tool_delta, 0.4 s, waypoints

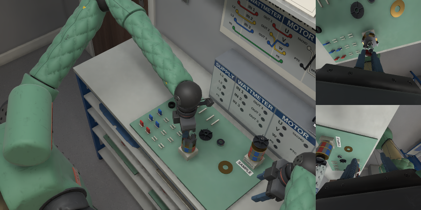R 310 1034 494, -42 89 17, -38 0 -93, 68. L 92 1081 737, 0 100 0, 14 0 -99, 18. Camera 1246, 0 78 62, 100 0 0

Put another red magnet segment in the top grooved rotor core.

R500501500 L500501502500500498497
